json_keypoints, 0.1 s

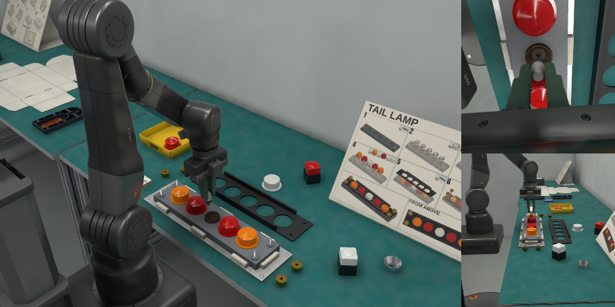R 340 6 112, 1 0 -100, 100 -1 1, 14. Base. Camera -335 -735 902, 60 58 -55, 69 -73 -2
{"arm": {"points": [339.7, 5.8, 232.2, 323.2, 6.1, 112.1, 357.6, 5.6, 112.3]}, "base": [0.0, 0.0, 0.000]}

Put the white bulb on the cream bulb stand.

{"arm": {"points": [339.0, 50.3, 247.1, 329.3, 50.6, 127.1, 349.4, 50.4, 127.2]}, "base": [0.0, 0.1, 0.000]}
